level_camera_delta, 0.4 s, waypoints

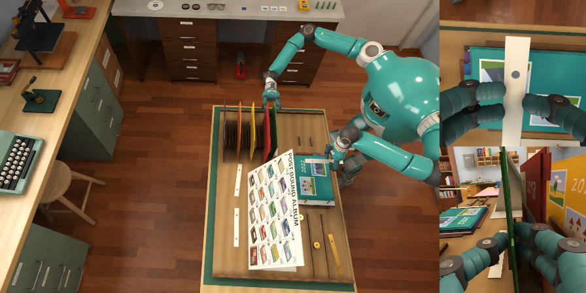R 263 1110 796, -7 1 -100, -100 0 7, 2, tips 0 -11 146, 12 8 147, -12 8 147. L 490 1079 510, 5 100 1, -5 1 -100, 14, tips 0 17 129, 12 -14 130, -12 -14 130. Base. Camera 2002, 0 88 48, 100 0 0

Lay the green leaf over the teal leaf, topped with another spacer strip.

R500500500500500500498t500526484i500481489m500481489 L502478421499501499486t500496498i500502499m500502499 B500500500
